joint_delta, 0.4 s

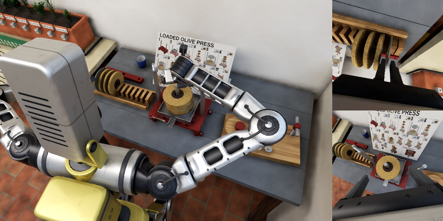R joints 125 56 -103 120 -90 69 46, 461 -170 342, 54 20 -82, 35 -94 0, 110. L joints 98 64 -116 95 70 -35 34, 574 342 142, 63 -11 -77, 18 98 0, 14. Torso joints 389. Base. Camera -142 -334 999, 55 22 -81, 25 -96 -9

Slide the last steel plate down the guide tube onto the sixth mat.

L468463502450501529501500 B500500500
